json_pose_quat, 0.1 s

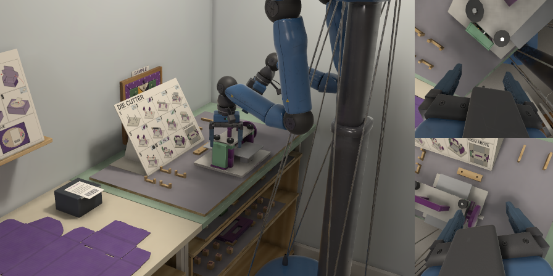R 382 -153 194, 43 27 -86, 51 -86 -2, 94. L 299 162 158, 0 0 -100, -87 -50 0, 94. Base. Camera -625 1845 1001, 47 -79 -39, -86 -52 1
{"right": {"position": [0.382, -0.153, 0.194], "rotation": [0.075, -0.932, -0.251, -0.249], "gripper": 0.094}, "left": {"position": [0.299, 0.162, 0.158], "rotation": [0.000, -0.866, 0.500, 0.000], "gripper": 0.094}, "base": [0.000, 0.000, 0.000]}

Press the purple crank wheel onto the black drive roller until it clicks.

{"right": {"position": [0.383, -0.153, 0.195], "rotation": [0.069, -0.932, -0.252, -0.250]}, "left": {"rotation": [0.001, -0.866, 0.500, 0.000]}}
